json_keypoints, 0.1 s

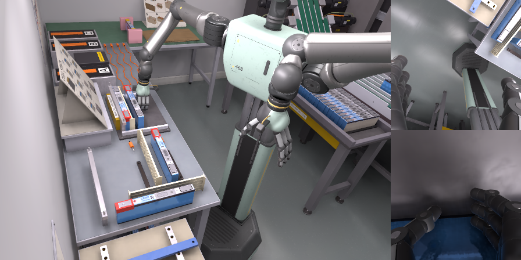R 170 -619 40, 12 -5 -99, 42 91 0, 42, tips 0 -30 145, 23 29 147, 0 29 146, -23 28 147. L 423 245 467, 0 0 -100, 0 -100 0, 126, tips 0 76 145, 23 -74 147, 0 -74 147, -23 -74 147. Base. Camera 1116 484 1039, -64 -46 -62, -66 74 12
{"right": {"points": [155.5, -613.0, 159.4, 156.8, -646.8, 40.2, 182.3, -590.9, 40.5], "thumb": [0.0, -30.3, 144.7], "index": [23.0, 28.5, 147.0], "middle": [0.0, 28.9, 146.3], "ring": [-23.0, 28.3, 146.7]}, "left": {"points": [423.7, 244.8, 586.5, 423.4, 172.1, 466.3, 423.4, 318.2, 466.7], "thumb": [0.0, 75.7, 144.9], "index": [23.0, -74.1, 146.5], "middle": [0.0, -74.1, 146.5], "ring": [-23.0, -74.1, 146.5]}, "base": [0.0, 0.0, 0.000]}

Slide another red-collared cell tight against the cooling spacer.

{"right": {"points": [170.9, -620.3, 160.8, 173.1, -654.5, 41.8, 198.6, -598.7, 42.0], "thumb": [0.0, -30.4, 144.6], "index": [23.0, 28.6, 146.9], "middle": [0.0, 29.0, 146.3], "ring": [-23.0, 28.4, 147.0]}, "left": {"points": [422.6, 245.4, 586.9, 422.4, 172.6, 466.8, 422.4, 318.7, 467.1]}, "base": [-0.2, -0.1, 0.000]}
